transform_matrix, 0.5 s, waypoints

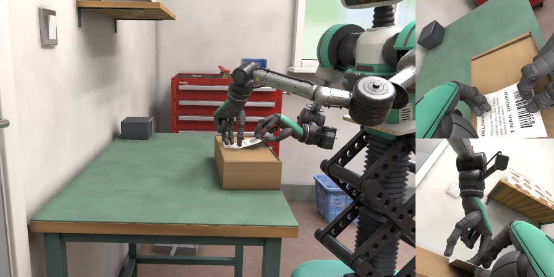R 469 16 889, 89 -9 -45, 42 -24 88, 0, tips 14 35 124, 23 49 125, 6 53 124, -10 43 56, -22 42 51. L 552 18 879, -1 15 -99, -15 98 15, 46, tips 15 -16 124, 24 -76 125, 6 -77 125, -10 -40 66, -21 -39 60. Base. Camera 959 1110 1152, -28 -93 -22, -96 28 2
right matrix: 0.184 0.418 0.890 0.469 0.967 -0.239 -0.088 0.016 0.176 0.876 -0.448 0.889; gripper: 0.000; thumb: 0.014 0.035 0.124; index: 0.023 0.049 0.125; middle: 0.006 0.053 0.124; ring: -0.010 0.043 0.056; little: -0.022 0.042 0.051
left matrix: -0.989 -0.148 -0.014 0.552 -0.148 0.977 0.152 0.018 -0.008 0.152 -0.988 0.879; gripper: 0.046; thumb: 0.015 -0.016 0.124; index: 0.024 -0.076 0.125; middle: 0.006 -0.077 0.125; ring: -0.010 -0.040 0.066; little: -0.021 -0.039 0.060
base: 0.000 0.000 0.000

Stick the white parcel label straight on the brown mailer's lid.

right matrix: 0.185 0.420 0.888 0.469 0.965 -0.247 -0.084 0.017 0.184 0.873 -0.451 0.889; gripper: 0.023; thumb: 0.016 0.025 0.124; index: 0.024 0.064 0.127; middle: 0.006 0.062 0.125; ring: -0.010 0.041 0.065; little: -0.021 0.040 0.057
left matrix: -0.989 -0.147 -0.020 0.552 -0.148 0.974 0.169 0.020 -0.005 0.170 -0.985 0.871; gripper: 0.052; index: 0.024 -0.084 0.126; middle: 0.006 -0.082 0.126
